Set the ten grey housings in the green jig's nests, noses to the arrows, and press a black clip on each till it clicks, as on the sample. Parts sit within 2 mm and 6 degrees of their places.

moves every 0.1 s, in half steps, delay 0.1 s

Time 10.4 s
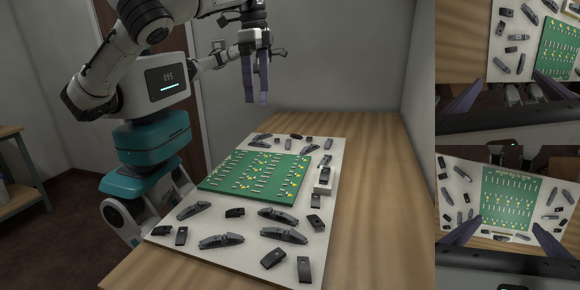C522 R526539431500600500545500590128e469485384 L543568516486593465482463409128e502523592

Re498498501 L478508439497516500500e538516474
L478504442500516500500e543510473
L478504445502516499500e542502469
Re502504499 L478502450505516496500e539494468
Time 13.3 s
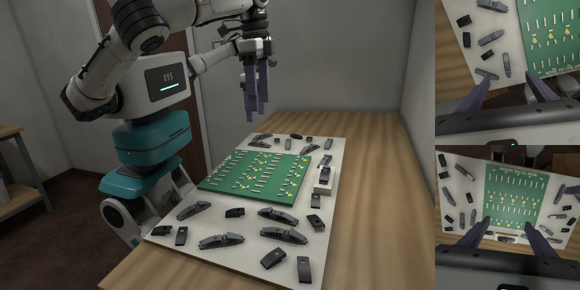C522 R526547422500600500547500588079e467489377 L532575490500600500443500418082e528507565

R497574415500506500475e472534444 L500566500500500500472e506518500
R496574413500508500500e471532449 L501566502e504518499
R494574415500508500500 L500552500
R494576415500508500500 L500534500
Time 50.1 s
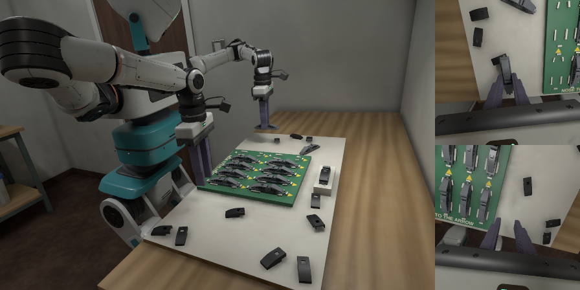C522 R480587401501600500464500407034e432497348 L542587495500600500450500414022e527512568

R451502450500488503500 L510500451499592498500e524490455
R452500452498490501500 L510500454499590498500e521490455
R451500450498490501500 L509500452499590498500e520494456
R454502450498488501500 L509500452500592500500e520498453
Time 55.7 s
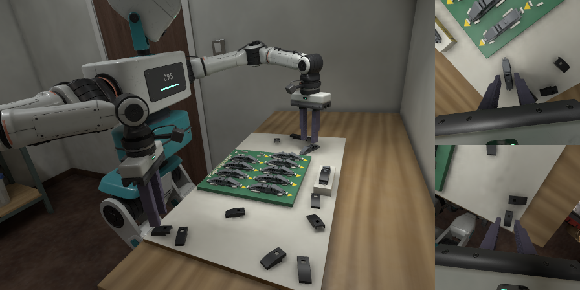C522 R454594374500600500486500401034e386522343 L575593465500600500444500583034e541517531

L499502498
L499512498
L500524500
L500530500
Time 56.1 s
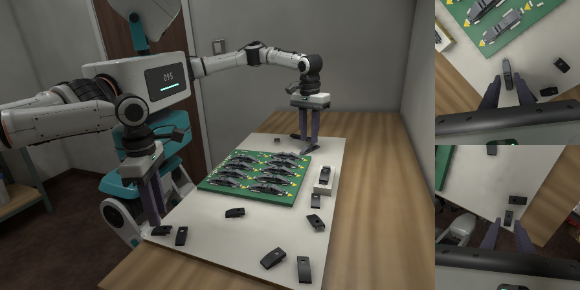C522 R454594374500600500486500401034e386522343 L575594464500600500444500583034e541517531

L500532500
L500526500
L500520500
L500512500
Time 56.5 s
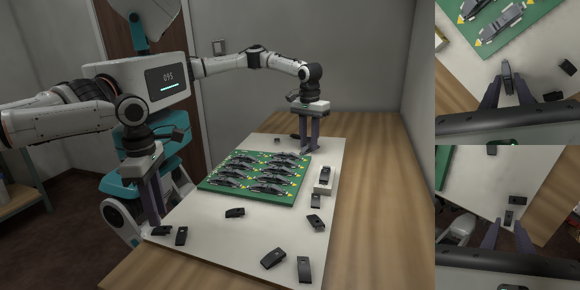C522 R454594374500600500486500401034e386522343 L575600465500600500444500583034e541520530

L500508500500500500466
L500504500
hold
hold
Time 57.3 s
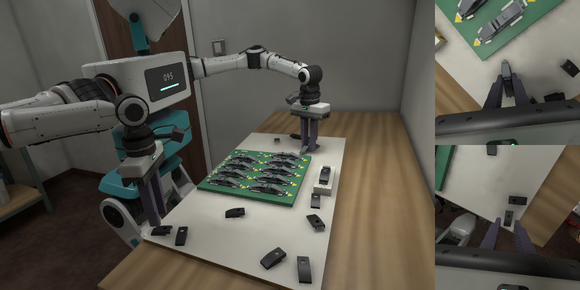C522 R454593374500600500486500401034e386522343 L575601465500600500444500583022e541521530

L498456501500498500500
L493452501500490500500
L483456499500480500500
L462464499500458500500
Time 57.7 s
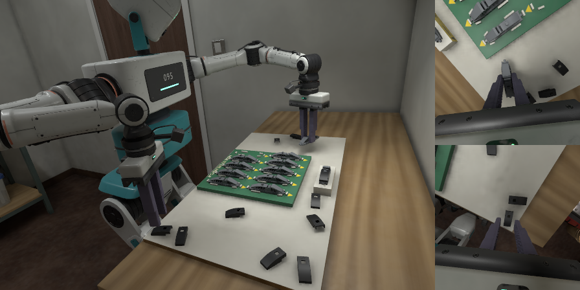C522 R454594374500600500486500401034e386521343 L574592465500600500439500579022e541516531

L441474499500436500500e495476518
L425484500501422502500e493474519
L419492499500412503500e493478519
L416498499500406503500
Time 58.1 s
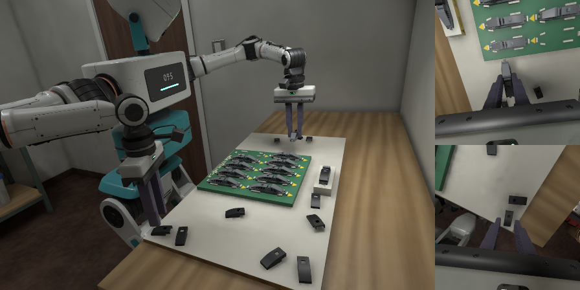C522 R454594374500600500486500401034e386522343 L562587464501600500412501548022e540511536

L415500500500406503500
L416500499500406503500
L416502499500406503500e496480498
L415506497500408503500
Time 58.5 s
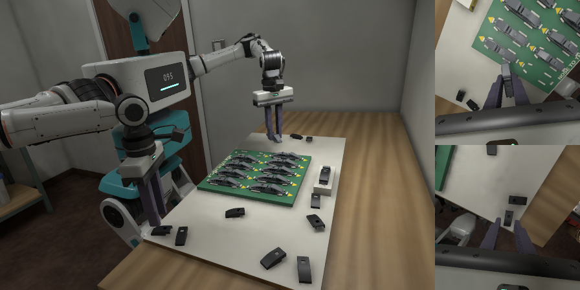C522 R454594374500600500486500401034e386522343 L542587464501600500404501471022e539508539

L418510498500412503500
L431516500501424502500
L446518499501438502500
L465516499498458501500e499498487
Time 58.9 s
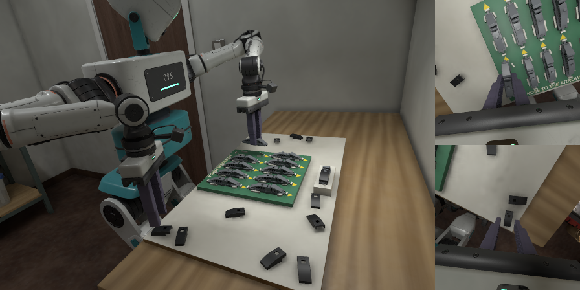C522 R454594374500600500486500401034e386521343 L525590464501600500439501421022e538505536

L479512500498476501500e499496496
L492506499
hold
hold
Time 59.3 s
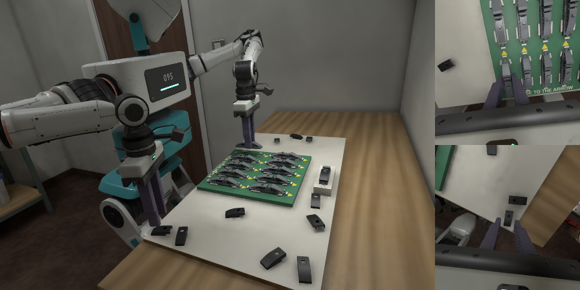C522 R454594374500600500486500401034e386522343 L521592464500600500452500412022e538505534

R502514499 L500512500
R502526499 L500522500
R500530497 L502526499
R500530497 L500524500
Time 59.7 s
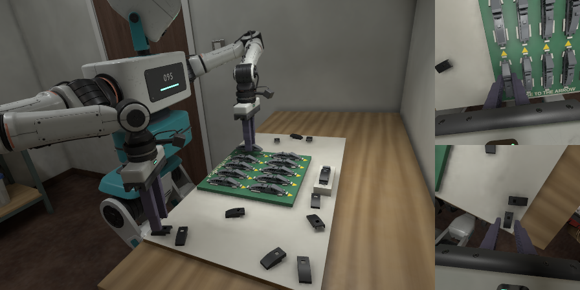C522 R454597374500600500486500401034e386522343 L521595464500600500452500412022e539506534

R502526499 L500520500
R500520500 L500514500
R500514500 L500510500
R500508500500500500466 L500506500500500500512
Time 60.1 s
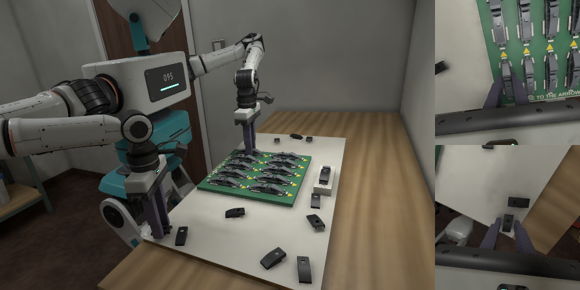C522 R454602374500600500486500401034e387522342 L521599464500600500452500412022e539508533

hold
hold
hold
hold
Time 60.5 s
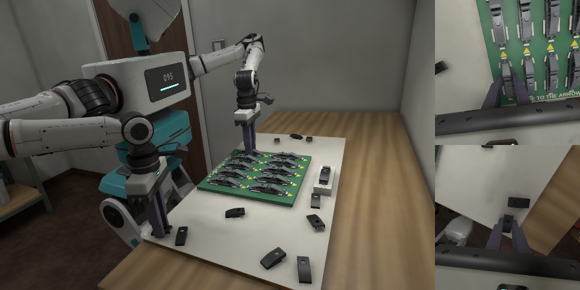C522 R454603373500600500486500401021e387522342 L521599464500600500452500412034e540509533

R500500500
R500498500
R500490500 L500490500
R500480500 L500480500
R500466500 L500466500
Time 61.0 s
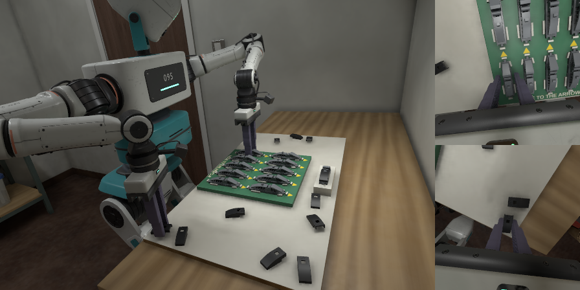C522 R454602374500600500486500401021e387522342 L521598464500600500452500412034e540509533

R501456502 L501458502
R505454509500502500500 L507460505
R513456521500504500500 L512470508500502500500e493482517
R530464543503506500500e559470488 L527480519500504500500
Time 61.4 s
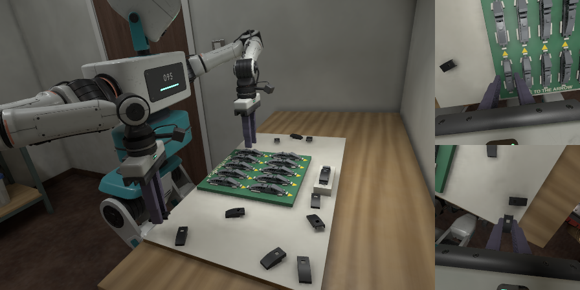C522 R455592375501600500484500401021e386521343 L522590464500600500452500413034e538505535

R547474565504508499500 L542488530500506500500
R557486583506510498500 L554494537500508500500
R561492593506510498500 L560496541500508500500
R562498597507512496500 L561498542500508500500
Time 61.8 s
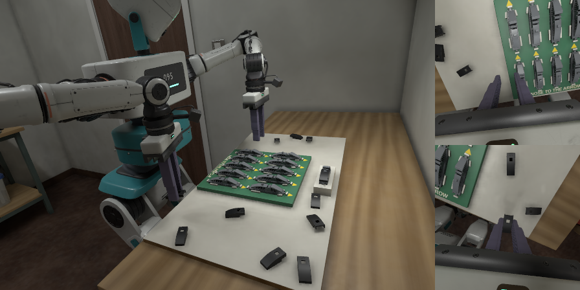C522 R466587390501600502478502402021e404513340 L532587471500600499447499415034e537505544

R563500596507512496500e622464523 L562500544502510499500
R563500596507512496500e618468534 L561500542502510499500
R565500595507512496500e612476542 L563500541502508499500
R565500595507512496500e606486548 L561500542502508499500
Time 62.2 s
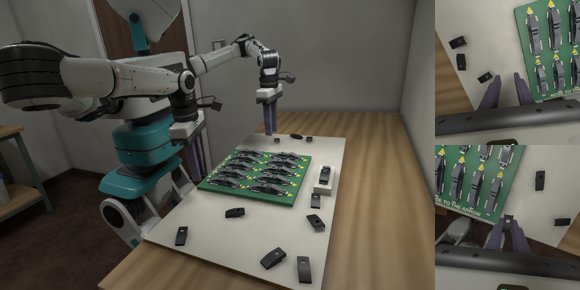C522 R479587411503600506470507405021e433504345 L546587480500600500441500419034e534508553

R568500595507512496500e599490554 L561500542500510500500
R568500595507512496500e591492561 L561500542500510500500
R565500595509512498500e581496565 L561502542502508499500
R566504593507512496500 L560508541500508497500
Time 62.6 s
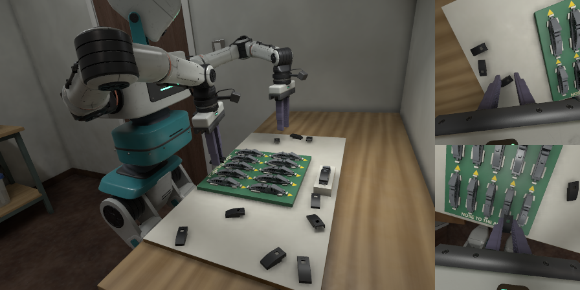C522 R493587432505599510462511408021e456502358 L559587490499600500436499424034e532510559

R564510588507512496500 L558514539500508497500
R555516577507510496500 L552520534500508500500
R546518561505508496500 L539524527500506500500e502504499
R532516539503506497500 L526522517502504499500
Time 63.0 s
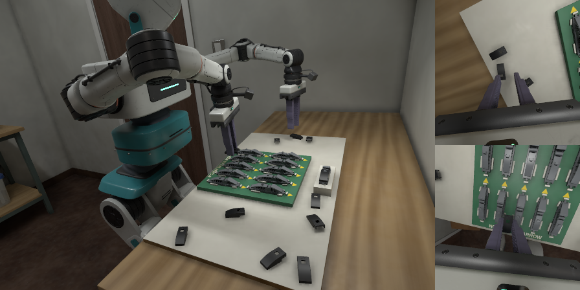C522 R505590451507599514455516412021e471503373 L571591498499600500431499428034e532513561

R519512521 L515514508
R508508506502502499500 L505510503
hold
L500500500
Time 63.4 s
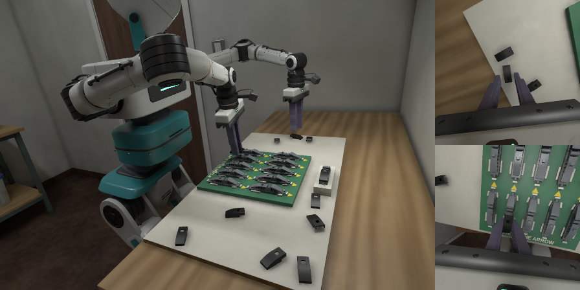C522 R509592455508599515453517414021e475506378 L574594500500600500430500428034e532513560

hold
R500502500 L500502500
R500512500 L500512500
R502520499 L500524500500498500500
R502518499 L500530500
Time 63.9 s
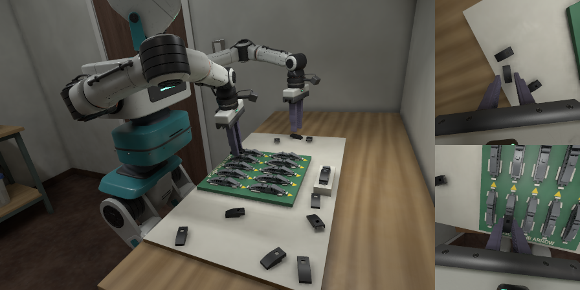C522 R509593455508599515453517414021e475506378 L574595500500600500430500428034e532514560

R501510502 L498530501
R501502504 L500526500
R501500504 L500520500
L500512500
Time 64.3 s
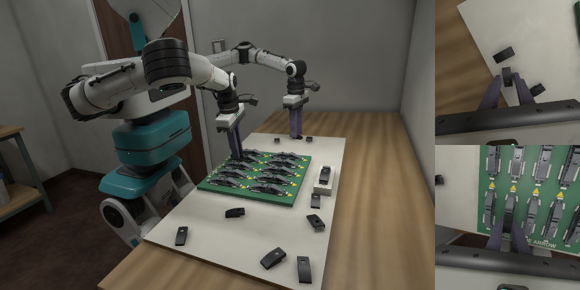C522 R509595455508599515452517414021e476507378 L574601500500600500431500428034e533516560

L500508500500500500466
R500502500
R500506500496500501500 L500502500
R500506500488500505500
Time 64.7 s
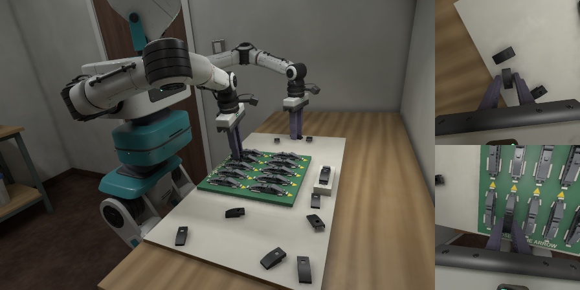C522 R509596455508599515453517414021e476508379 L574603500500600500431500428034e533517560

R500508500484500509500
R500510500482500510500
R500512500484500509500
hold
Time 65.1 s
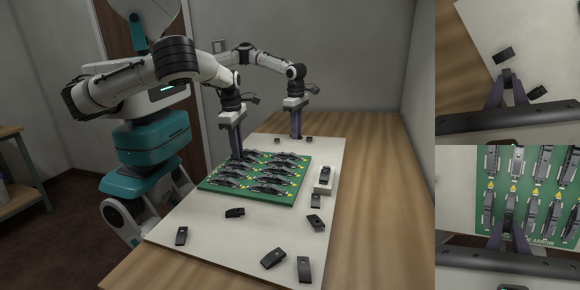C522 R509597455502600504452505412021e480507386 L574603500500600500431500428020e533517560

hold
R500500500500500500500
hold
L500500500
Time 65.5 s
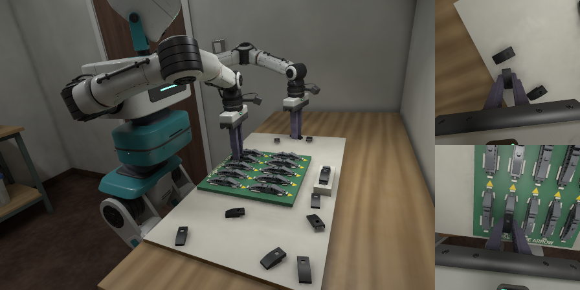C522 R509597455500600500452500412021e481507389 L574603500500600500431500428020e533517560

R500508500 L500496500
R499516498 L500490500
R499524498 L500478500
R499532498 L500470500
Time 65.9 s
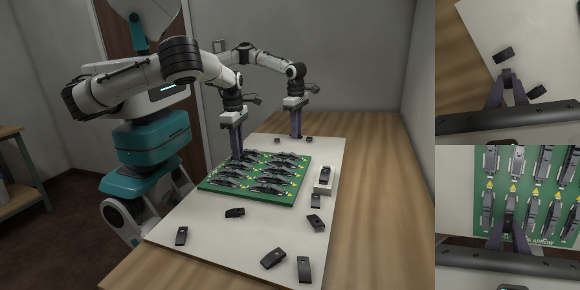C522 R509598455500600500452500412021e481507389 L574602500500600500431500428020e533517560

L502468499
L503470500
R500516500 L503478500
R500504500500500503513 L503486500
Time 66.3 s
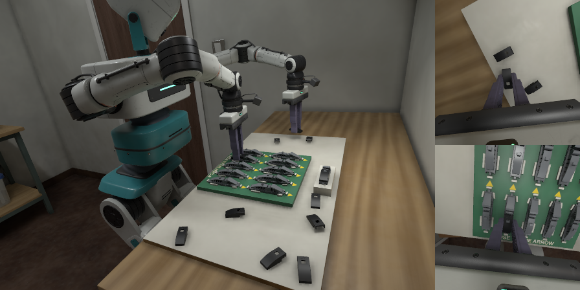C522 R509598455501600500452501412021e481507389 L573595500500600500431500428020e532515561

R500502500
hold
R500502500
hold
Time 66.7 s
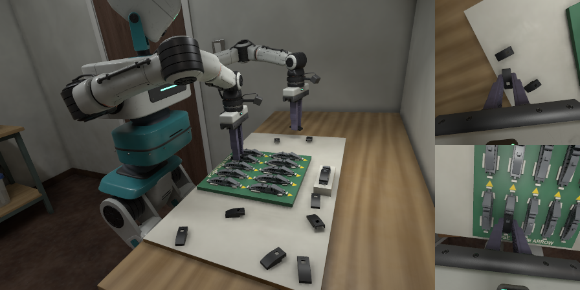C522 R509598455500600500452500412021e481507390 L574593500500600500431500428020e532514561

hold
R500498500 L499498498500502500500
R500490500 L498486494499508498500
R500480500 L494472487497516500500e499486498
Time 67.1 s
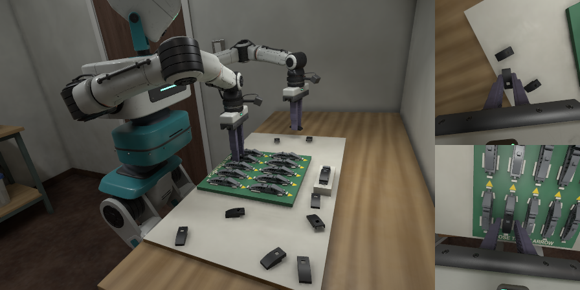C522 R509598455500600500452500412034e481507389 L574593500500600500430500428020e532514561

R499466498 L485472474498534501500e502484490
R499458498500498500500 L476480460497552503500e507490483
R496464490500494500500 L472490453496566501500e508496482
R490476477500486500500 L469496447496574501500e510496478
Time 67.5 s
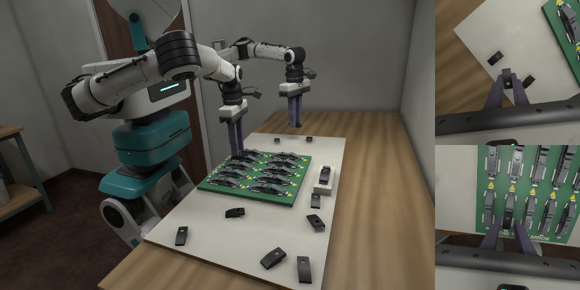C522 R509591455500600500452500412034e480504389 L571588494499600498415499448020e532512559

R477486453500470500500 L467500444494576500500
R466492428500454500500 L465500443494576500500
R459496411500442500500 L467498444493576498500
R452498401498436501500 L467500444493576498500
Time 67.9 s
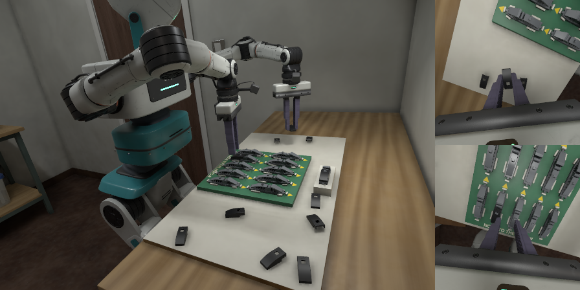C522 R504587445500600500473500404034e474502378 L563587482497600496400498503020e535512553

R451500396498434501500e425504412 L467500444493578498500e512498468
R451500396498434501500 L468500443492578497500e511498467
R451500396498434501500 L468500446492576497500e511504467
R451500399498434501500 L468502446492576497500e509504468
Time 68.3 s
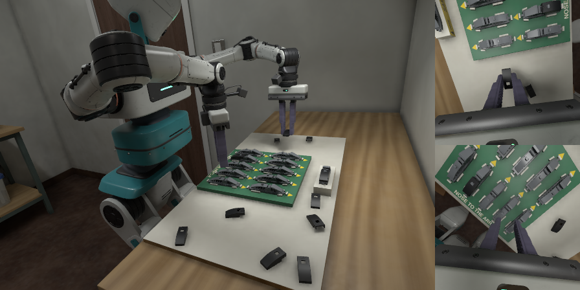C522 R494587423501600500522500402034e458504359 L556587470496600492419501558020e537512546

R450500398498434501500 L468500443490576495500e509504462
R451500396498434501500 L467500444492576494500e509508462
R451500396498432501500 L467498444491576492500e508506464
R453502398498432501500 L468500446489574494500e507506462
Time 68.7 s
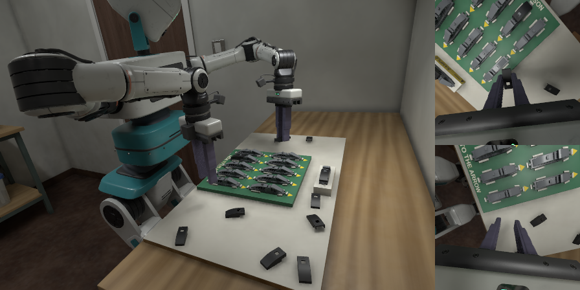C522 R483587400501600500566500425034e433508344 L549587457494599490465508593020e540513538

R453508398498434501500 L468506446489574494500e505508461
R455514401498438501500 L469510447491572492500
R461520414498446501500 L473514454491562492500
R469524431498456501500 L480518465492550494500
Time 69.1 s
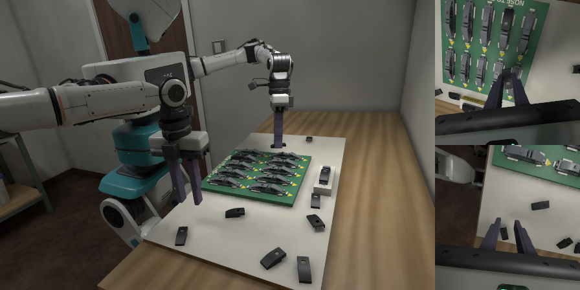C522 R473589378501600501594500466034e408516339 L542588445492599486521515597020e541515529

R479524455498470501500 L487518477495532497500
R489518475498484501500 L494512487497518497500
R496508490497494500500 L496506495499508498500
R500502497
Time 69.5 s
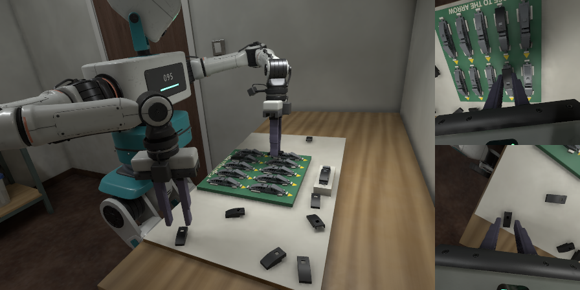C522 R467593367500600501599500489034e397520340 L539591440492598485546517587020e541518525

hold
hold
R500500500
hold
R500506500 L500508500
